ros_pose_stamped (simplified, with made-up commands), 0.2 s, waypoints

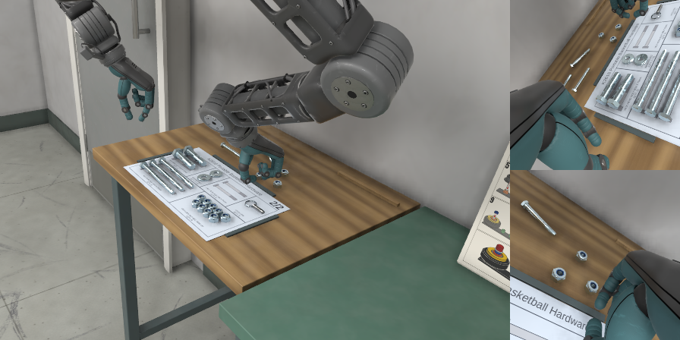R 318 -82 28, 0 1 -100, 100 -8 0, 5, tips 18 32 106, 18 62 108, 7 43 71, -10 40 64. L 183 247 99, -8 5 -100, -84 54 10, 4, tips 15 -33 124, 16 -61 126, 6 -44 74, -10 -40 66. Base. Camera -296 -847 568, 55 70 -46, 80 -59 5
right_pose: {position: {x: 0.3182, y: -0.0817, z: 0.0284}, orientation: {x: -0.735, y: -0.678, z: -0.001, w: 0.003}}
right_gripper: {position: 0.0052}
right_thumb: {thumb_x: 0.0177, thumb_y: 0.0324, thumb_z: 0.1057}
right_index: {index_x: 0.0180, index_y: 0.0619, index_z: 0.1076}
right_middle: {middle_x: 0.0067, middle_y: 0.0433, middle_z: 0.0711}
right_ring: {ring_x: -0.0099, ring_y: 0.0405, ring_z: 0.0638}
left_pose: {position: {x: 0.1827, y: 0.2466, z: 0.0985}, orientation: {x: 0.479, y: -0.877, z: -0.043, w: 0.021}}
left_gripper: {position: 0.0045}
left_thumb: {thumb_x: 0.0151, thumb_y: -0.0330, thumb_z: 0.1242}
left_index: {index_x: 0.0157, index_y: -0.0610, index_z: 0.1255}
left_middle: {middle_x: 0.0062, middle_y: -0.0439, middle_z: 0.0741}
left_ring: {ring_x: -0.0098, ring_y: -0.0399, ring_z: 0.0657}
base: {forward: 0.0000, left: 0.0000, turn_left: 0.000}

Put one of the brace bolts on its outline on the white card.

right_pose: {position: {x: 0.3788, y: -0.0021, z: 0.0291}, orientation: {x: -0.784, y: -0.621, z: -0.001, w: 0.001}}
right_gripper: {position: 0.0055}
right_thumb: {thumb_x: 0.0178, thumb_y: 0.0320, thumb_z: 0.1058}
right_index: {index_x: 0.0184, index_y: 0.0610, index_z: 0.1076}
right_middle: {middle_x: 0.0066, middle_y: 0.0440, middle_z: 0.0738}
right_ring: {ring_x: -0.0099, ring_y: 0.0405, ring_z: 0.0660}
left_pose: {position: {x: 0.1822, y: 0.2463, z: 0.0987}, orientation: {x: 0.479, y: -0.877, z: -0.042, w: 0.022}}
left_thumb: {thumb_x: 0.0153, thumb_y: -0.0332, thumb_z: 0.1243}
left_index: {index_x: 0.0156, index_y: -0.0602, index_z: 0.1255}
left_middle: {middle_x: 0.0060, middle_y: -0.0431, middle_z: 0.0740}
left_ring: {ring_x: -0.0099, ring_y: -0.0405, ring_z: 0.0651}
base: {forward: 0.0000, left: -0.0001, turn_left: 0.000}
